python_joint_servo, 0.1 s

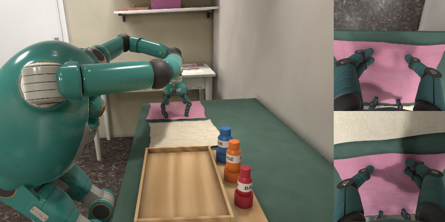R joints 121 3 -74 62 87 -90 -94, 442 207 797, -1 0 -100, -100 3 1, 70, tips 0 -44 146, 12 43 147, -12 42 147. L joints 71 101 -48 112 -83 78 31, 447 407 798, 0 -1 -100, 100 -3 0, 69, tips 0 44 146, 12 -43 147, -12 -43 147. Torso joints 349. Base. Camera 419 -942 1196, -1 95 -32, 100 0 -4
right.servo_j([2.116, 0.058, -1.295, 1.075, 1.521, -1.567, -1.649])
right.gripper.move(0.070)
right.move_thumb(0.000, -0.044, 0.146)
right.move_index(0.012, 0.043, 0.147)
right.move_middle(-0.012, 0.042, 0.147)
left.servo_j([1.236, 1.769, -0.838, 1.953, -1.451, 1.360, 0.542])
left.gripper.move(0.069)
left.move_thumb(0.000, 0.044, 0.146)
left.move_index(0.012, -0.043, 0.147)
left.move_middle(-0.012, -0.043, 0.147)
torso.move(0.349)
base.move(0.000, 0.000, 0.000)

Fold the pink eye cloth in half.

right.servo_j([2.116, 0.055, -1.301, 1.078, 1.514, -1.564, -1.643])
right.move_middle(-0.012, 0.044, 0.147)
left.servo_j([1.231, 1.765, -0.841, 1.952, -1.457, 1.354, 0.543])
left.gripper.move(0.070)
